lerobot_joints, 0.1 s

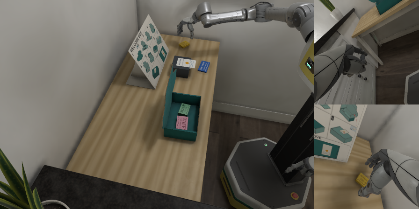R joints -12 64 6 94 35 -63 57, 448 -762 900, 0 1 -100, 62 -79 -1, 82, tips 11 2 134, 25 100 135, 6 100 135, -11 100 131. L joints -8 67 -95 136 -56 -79 106, 169 246 802, 9 1 -100, -100 0 -9, 0, tips 27 -85 102, 31 -119 131, 5 -44 69, -11 -40 63. Torso joints 785. Base. Camera 895 598 1806, -12 -65 -75, -98 18 0
{"right_j1.pos": -12.0, "right_j2.pos": 64.4, "right_j3.pos": 6.3, "right_j4.pos": 93.7, "right_j5.pos": 35.0, "right_j6.pos": -63.0, "right_j7.pos": 57.3, "right_grip.pos": 79, "right_thumb_x.pos": 10.6, "right_thumb_y.pos": 2.0, "right_thumb_z.pos": 134.0, "right_index_x.pos": 25.1, "right_index_y.pos": 100.1, "right_index_z.pos": 135.5, "right_middle_x.pos": 6.3, "right_middle_y.pos": 99.9, "right_middle_z.pos": 135.5, "right_ring_x.pos": -11.3, "right_ring_y.pos": 100.3, "right_ring_z.pos": 131.0, "left_j1.pos": -8.1, "left_j2.pos": 66.6, "left_j3.pos": -95.2, "left_j4.pos": 135.8, "left_j5.pos": -56.3, "left_j6.pos": -78.6, "left_j7.pos": 106.3, "left_grip.pos": 0, "left_thumb_x.pos": 27.2, "left_thumb_y.pos": -85.4, "left_thumb_z.pos": 101.8, "left_index_x.pos": 31.1, "left_index_y.pos": -118.7, "left_index_z.pos": 131.4, "left_middle_x.pos": 5.3, "left_middle_y.pos": -44.1, "left_middle_z.pos": 69.4, "left_ring_x.pos": -10.8, "left_ring_y.pos": -40.4, "left_ring_z.pos": 63.1, "t1.pos": 785.4, "forward.pos": 0.0, "left.pos": 0.0, "turn_left.pos": 0.0}

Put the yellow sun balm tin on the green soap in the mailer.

{"right_j1.pos": -9.0, "right_j2.pos": 62.6, "right_j3.pos": 4.3, "right_j4.pos": 84.1, "right_j5.pos": 33.5, "right_j6.pos": -58.6, "right_j7.pos": 55.6, "right_grip.pos": 79, "right_thumb_x.pos": 10.9, "right_thumb_y.pos": 2.0, "right_thumb_z.pos": 134.0, "right_index_x.pos": 25.0, "right_index_y.pos": 100.2, "right_index_z.pos": 135.4, "right_middle_x.pos": 6.3, "right_middle_y.pos": 100.0, "right_middle_z.pos": 135.5, "right_ring_x.pos": -11.3, "right_ring_y.pos": 99.7, "right_ring_z.pos": 131.0, "left_j1.pos": -8.1, "left_j2.pos": 66.6, "left_j3.pos": -95.2, "left_j4.pos": 135.9, "left_j5.pos": -56.2, "left_j6.pos": -78.6, "left_j7.pos": 106.3, "left_grip.pos": 0, "left_thumb_x.pos": 27.7, "left_thumb_y.pos": -86.2, "left_thumb_z.pos": 101.3, "left_index_x.pos": 31.4, "left_index_y.pos": -117.9, "left_index_z.pos": 131.4, "left_middle_x.pos": 5.5, "left_middle_y.pos": -43.6, "left_middle_z.pos": 69.8, "left_ring_x.pos": -11.0, "left_ring_y.pos": -40.3, "left_ring_z.pos": 63.0, "t1.pos": 785.4, "forward.pos": -0.1, "left.pos": 0.0, "turn_left.pos": 0.0}
